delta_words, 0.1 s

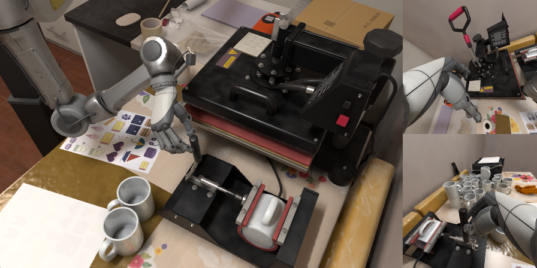R -26 624 500, 57 77 -29, -47 2 -88, 10, tips 17 39 134, 24 67 136, 6 62 133, -11 70 130. L -49 303 871, 0 100 0, -100 0 6, 104, tips 9 10 133, 25 -112 135, 6 -113 135, -11 -113 131. Camera 886, 0 76 65, 100 0 0

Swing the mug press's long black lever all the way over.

R right 36 down 4 near 22 tipnear 1 tipright 2 close 10t500518493i498483494m500499499r500500500 L right 0 tipaway 0
